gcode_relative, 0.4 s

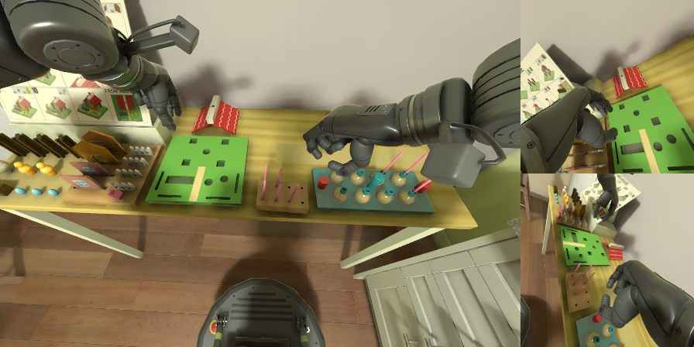R 377 -107 969, 4 12 -99, 67 73 12, 6, tips 18 32 106, 18 62 108, 7 43 74, -9 40 66, -21 39 60. L 479 195 983, 0 0 -100, -98 -21 0, 32, tips 15 -23 124, 24 -70 125, 7 -70 125, -10 -40 66, -21 -39 59. Base. Camera 164 2 1237, 57 2 -82, 2 -100 0

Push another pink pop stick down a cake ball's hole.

T1 G91 G1 X-7.2 Y77.8 Z-16.8 A-0.4 B-2.8 C0.9 S6.1
T2 G91 G1 X-0.4 Y0.7 Z0.1 A0.0 B0.0 C0.0 S31.7
